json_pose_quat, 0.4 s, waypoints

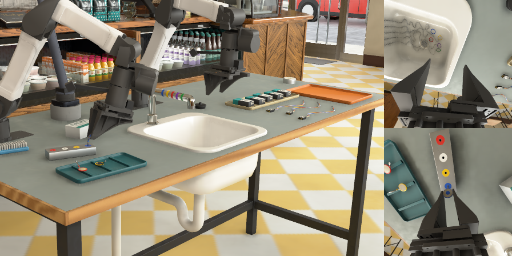R 348 -206 883, -11 -26 -96, -93 37 1, 21. L 398 296 938, -3 -4 -100, 1 100 -4, 75. Camera 1452 -1220 1316, -58 77 -27, 79 61 3
{"right": {"position": [0.348, -0.206, 0.883], "rotation": [0.119, 0.558, -0.818, 0.077], "gripper": 0.021}, "left": {"position": [0.398, 0.296, 0.938], "rotation": [0.016, -0.004, -1.000, 0.019], "gripper": 0.075}}

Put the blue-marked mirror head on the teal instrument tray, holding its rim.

{"right": {"position": [0.360, -0.206, 0.911], "rotation": [0.088, 0.564, -0.819, 0.059], "gripper": 0.020}}
